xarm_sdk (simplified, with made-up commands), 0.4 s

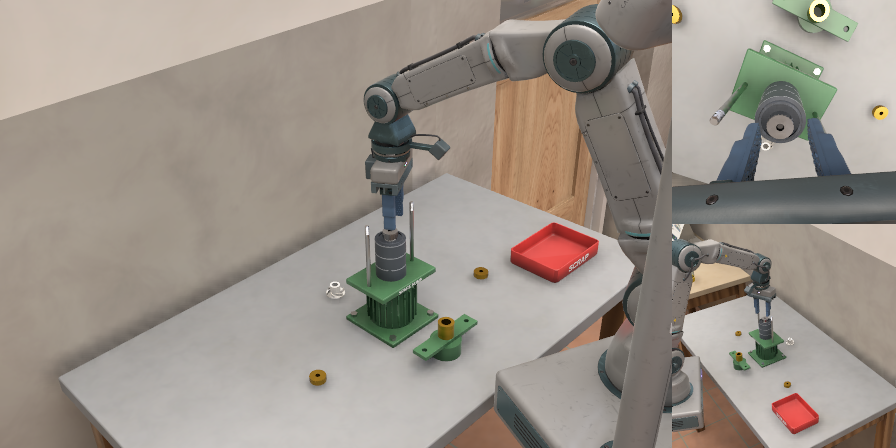R 456 270 1019, -1 0 -100, -78 62 0, 42. Camera -646 733 1719, 82 -26 -51, -34 -94 -6
arm.set_servo_cartesian([455.6, 269.6, 1018.9, 179.7, -0.3, -128.3])
arm.set_gripper_position(322)

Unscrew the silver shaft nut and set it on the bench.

arm.set_servo_cartesian([463.8, 272.8, 1017.2, 180.1, 0.0, -134.8])
